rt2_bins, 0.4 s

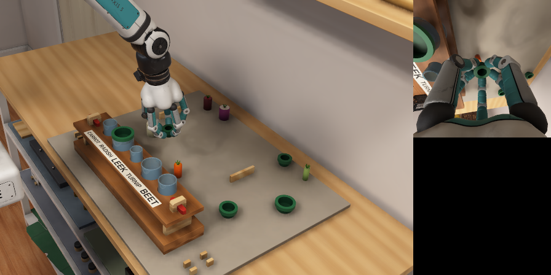R 566 6 999, 17 -3 -99, 61 -78 13, 27, tips 0 -22 147, 20 -6 147, 13 17 147, -13 17 146, -22 -7 147. Base. Camera 3 -905 1729, 49 65 -58, 82 -58 4

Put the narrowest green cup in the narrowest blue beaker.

0 60 117 146 127 127 116 235 128 128 128 128 128 128 128 128 128 128 128 128 128 128 128 128 128 128
